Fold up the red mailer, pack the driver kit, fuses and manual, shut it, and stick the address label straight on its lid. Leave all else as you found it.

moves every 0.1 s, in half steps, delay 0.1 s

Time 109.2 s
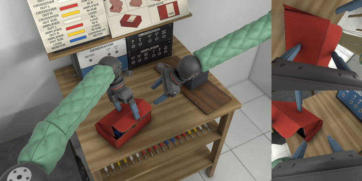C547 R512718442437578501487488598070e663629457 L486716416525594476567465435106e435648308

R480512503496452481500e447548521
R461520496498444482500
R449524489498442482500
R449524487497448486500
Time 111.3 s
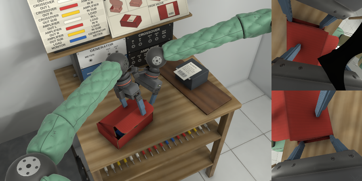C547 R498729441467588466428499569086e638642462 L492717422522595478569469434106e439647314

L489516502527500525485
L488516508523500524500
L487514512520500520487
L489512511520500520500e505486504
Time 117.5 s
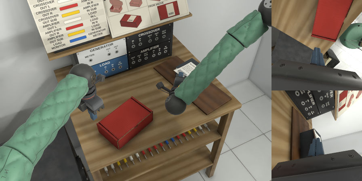C547 R546721479521513597514401510000e624631459 L453707405500600500572499431000e426636282

R495440490504490495500e501464492
R483444476504480495500e499464491
R466464459503466497500e509494499
R453488444503456499500e522528510
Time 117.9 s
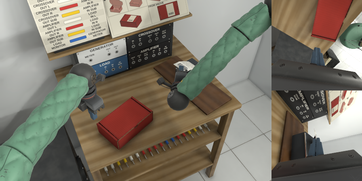C547 R545710478514509599510401508000e627622457 L454706405500600500572500431000e426635282

R446500439502450501500e527548514
R444500438502450501500e533552515
R445500436500448500500e538556512
R443500436502448501500e542558514
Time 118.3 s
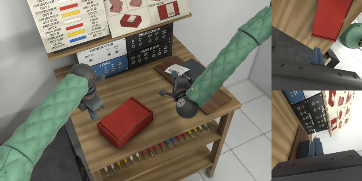C547 R534709465481508598506401510000e634629459 L454707405500600500572500431000e426636282

R443498436502448501500e543558512
R443500436503448499500e548566510
R445500436503448499500e545562506
R445502436502448501500e547564505
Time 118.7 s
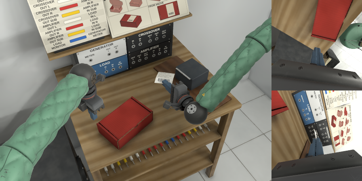C547 R522709452447508584502401511000e644641462 L454707405500600500572500431000e426636282

R443500437502448501500e544562504
R443502436502446501500e542564501
R445498436502448501500e525534501
R445500436502448501500e506514500
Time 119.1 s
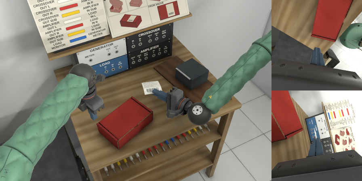C547 R511710439420507560499400510000e654653463 L454706405500600500572500431000e426636282

R443500436502448501500e493502502
R441502435501446498500e482500502 L504500501
R441500435501446498500e480508503 L528506528
R449506442500452500500e475520503 L555518553
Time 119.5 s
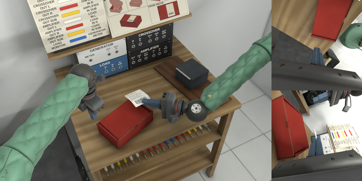C547 R499710426404506527496400508000e654653463 L454707405500600500572499431000e426636282

R471532463500468500500e475534503 L569528567
R490552488e480542503 L567522571
R500556496496498494500 L568524569
R502546494489500489500 L564526563500502500500e542528587
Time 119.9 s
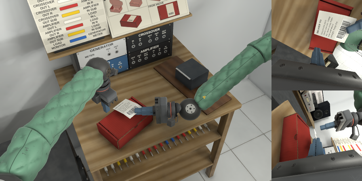C547 R492716418400506504494400506000e650658463 L466711419500600499572499431000e432637298

R500524494487500489500 L553512552
R502520494489500489500 L541512537
R500510496 L521508519
R499500497499500497500
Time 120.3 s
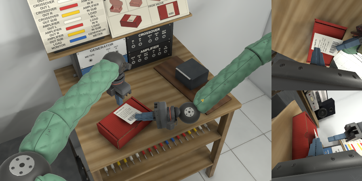C547 R492724417401514503487402514000e649659463 L477716430500600499572499430000e438641311

R499498497501500498500
hold
hold
hold
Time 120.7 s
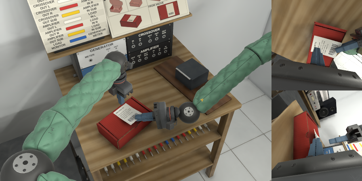C547 R492725417401515503485402514000e648659463 L478717432500600499572499430000e439641313

hold
hold
R499496497
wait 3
R498492499501500503500 L509512488
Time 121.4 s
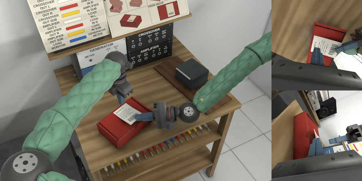C547 R492725418401515503485402514000e648659463 L478717432500600499572499430000e439641313

R497490501503500503500 L514528480
R497496501502502501500 L517538479
R499502497499502497500 L515538482e500526506
L511534487e503522510
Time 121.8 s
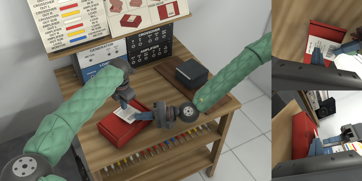C547 R492724418401514504486402514000e648659463 L481723429500600499572499430000e438644312

L507530492
L502522494
R499496497500500500514 L500512496
R499490497 L500512496
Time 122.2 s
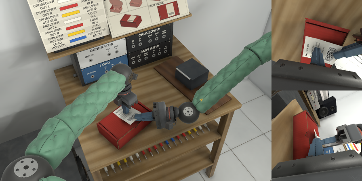C547 R492725418401516504485402515000e648659463 L482728428500600499572499430000e438646312

R499486497
R505490491
R514492486
R533492465e515502499
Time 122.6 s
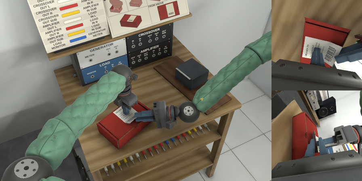C547 R493723417401515504485402514014e648658463 L482729427500600500572499430000e438647312

R551486451499498497526
R565468465499498485500e561478491 L499498497e505506510
R574446492499496474500e592452484 L501490498
R570442501498494471500e587432480 L495488502
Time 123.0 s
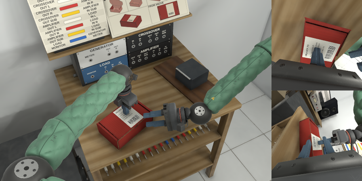C547 R504719411403523503478404515040e656655462 L482729428500600499572499430000e438647312

R559452501497494473500e566436478 L488492510
R549456501499496476500e549436478 L478494519
R544464504500496478500e538434478 L477500521
R542464501499496480500e535428477 L479502516
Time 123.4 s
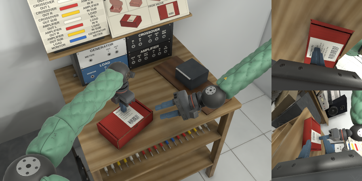C547 R517710412408540500460409515040e673642458 L479728431501600499572499430000e438646313

R542462501499496480500e529426475 L489506506
R538466502499498480500e518428475 L498510499
R523478500
R506492500500500496500
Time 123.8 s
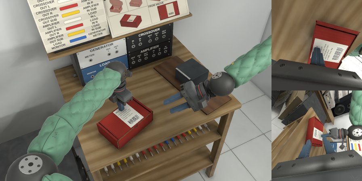C547 R525703413414552497449415514040e682627452 L477729432500600500572500430000e439647314

L501498498500500500500
R498498499 L505490491
L539490459
L568494428e487494478
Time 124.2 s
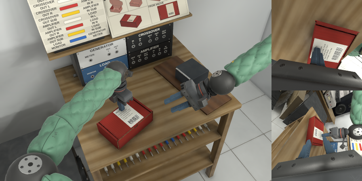C547 R525703414415552497448416515040e682624451 L478728432500600499572500430000e439647314

L555504440
L520508476
L503508497
hold
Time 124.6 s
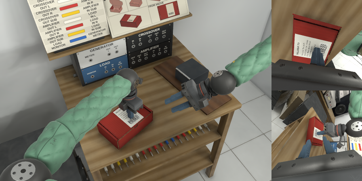C547 R526702413415552497448416514040e682624451 L487729422500600500572500430000e436646310

L500494500
L501486496
L519486479
L534494462
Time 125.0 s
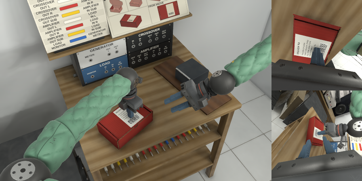C547 R525703413415552497448416515040e682624451 L488728422500600499572499430000e437645310

L527504468
L512510485e503508508
L501510498
hold
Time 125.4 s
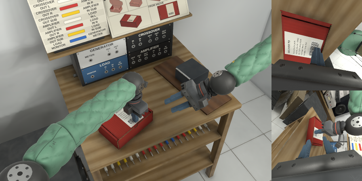C547 R525703413415552497448416514040e682624451 L492730417500600500572500430000e436645308

hold
L501486498
L497466497500500500540
L479438488500500500540
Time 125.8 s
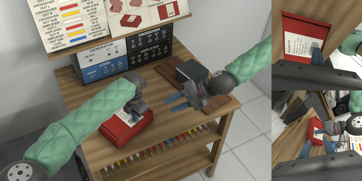C547 R525703413415552497448416514040e682624451 L492728418500600499572499430000e436645308

L457418477500500500540e487470467
L447410471500500500540e484462458
L449414472500500500540e487466461
L457430477500500500540e492476471
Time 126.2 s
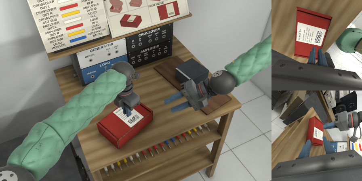C547 R525703413415552497448416514040e682624451 L484712413500600500572500430019e433637300

L471450487500500500530
L484470492
hold
hold
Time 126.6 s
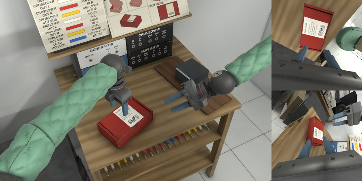C547 R525703413415552497448416514040e682624451 L478703411500600500572500430060e431632294

hold
hold
hold
hold
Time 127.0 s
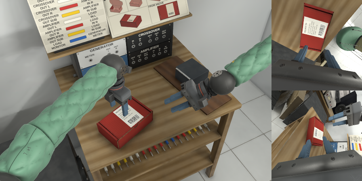C547 R525703413415552497448416514040e682624451 L478703411500600499572500430060e431632294

hold
hold
hold
hold
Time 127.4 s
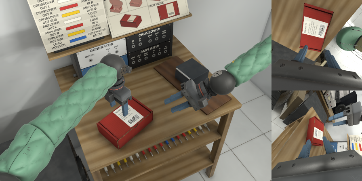C547 R525703413415552497448416514040e682624451 L478703411500600499572500430060e431632294

done
